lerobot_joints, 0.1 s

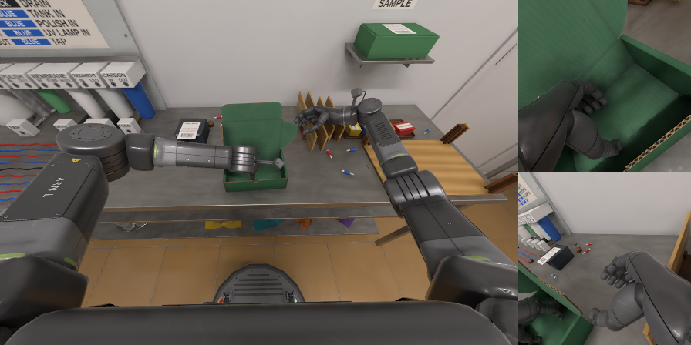R joints 58 27 -30 46 102 -72 -5, 624 -175 143, -28 81 -51, 95 33 0, 49, tips 15 15 124, 21 79 125, 4 79 125, -12 80 122, -27 82 109. L joints 83 20 -107 98 38 -66 89, 501 10 23, 1 0 -100, -99 13 -1, 60, tips 15 -9 124, 21 -85 125, 4 -84 125, -13 -85 122, -28 -87 109. Torso joints 292. Base. Head -1 51. Camera 89 -2 574, 59 -1 -81, -2 -100 0
{"right_j1.pos": 58.3, "right_j2.pos": 27.1, "right_j3.pos": -29.8, "right_j4.pos": 46.5, "right_j5.pos": 102.2, "right_j6.pos": -71.6, "right_j7.pos": -5.3, "right_grip.pos": 51, "right_thumb_x.pos": 15.0, "right_thumb_y.pos": 15.0, "right_thumb_z.pos": 123.8, "right_index_x.pos": 21.1, "right_index_y.pos": 79.5, "right_index_z.pos": 125.2, "right_middle_x.pos": 3.8, "right_middle_y.pos": 79.0, "right_middle_z.pos": 125.0, "right_ring_x.pos": -12.4, "right_ring_y.pos": 79.8, "right_ring_z.pos": 121.8, "right_little_x.pos": -27.0, "right_little_y.pos": 82.2, "right_little_z.pos": 108.9, "left_j1.pos": 83.2, "left_j2.pos": 20.5, "left_j3.pos": -106.8, "left_j4.pos": 98.4, "left_j5.pos": 37.7, "left_j6.pos": -65.7, "left_j7.pos": 88.8, "left_grip.pos": 62, "left_thumb_x.pos": 14.9, "left_thumb_y.pos": -9.5, "left_thumb_z.pos": 124.2, "left_index_x.pos": 21.2, "left_index_y.pos": -84.7, "left_index_z.pos": 125.1, "left_middle_x.pos": 3.5, "left_middle_y.pos": -84.2, "left_middle_z.pos": 124.8, "left_ring_x.pos": -12.6, "left_ring_y.pos": -84.7, "left_ring_z.pos": 121.6, "left_little_x.pos": -27.9, "left_little_y.pos": -87.5, "left_little_z.pos": 109.3, "t1.pos": 292.4, "forward.pos": 0.0, "left.pos": 0.0, "turn_left.pos": 0.0, "pan.pos": -1.0, "tilt.pos": 51.3}

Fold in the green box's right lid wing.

{"right_j1.pos": 62.9, "right_j2.pos": 22.6, "right_j3.pos": -29.1, "right_j4.pos": 34.3, "right_j5.pos": 103.3, "right_j6.pos": -73.9, "right_j7.pos": -11.2, "right_grip.pos": 51, "right_thumb_x.pos": 15.1, "right_thumb_y.pos": 14.9, "right_thumb_z.pos": 123.8, "right_index_x.pos": 21.1, "right_index_y.pos": 79.7, "right_index_z.pos": 125.2, "right_middle_x.pos": 3.8, "right_middle_y.pos": 78.9, "right_middle_z.pos": 124.9, "right_ring_x.pos": -12.4, "right_ring_y.pos": 79.6, "right_ring_z.pos": 121.7, "right_little_x.pos": -27.0, "right_little_y.pos": 82.1, "right_little_z.pos": 108.9, "left_j1.pos": 81.1, "left_j2.pos": 20.0, "left_j3.pos": -107.3, "left_j4.pos": 96.7, "left_j5.pos": 35.6, "left_j6.pos": -64.5, "left_j7.pos": 89.3, "left_grip.pos": 63, "left_thumb_x.pos": 15.0, "left_thumb_y.pos": -9.8, "left_thumb_z.pos": 124.2, "left_index_x.pos": 21.2, "left_index_y.pos": -84.9, "left_index_z.pos": 125.1, "left_middle_x.pos": 3.6, "left_middle_y.pos": -83.9, "left_middle_z.pos": 124.8, "left_ring_x.pos": -12.6, "left_ring_y.pos": -84.3, "left_ring_z.pos": 121.6, "left_little_x.pos": -27.8, "left_little_y.pos": -87.4, "left_little_z.pos": 109.3, "t1.pos": 292.3, "forward.pos": 0.0, "left.pos": -0.1, "turn_left.pos": 0.0, "pan.pos": -1.0, "tilt.pos": 51.3}
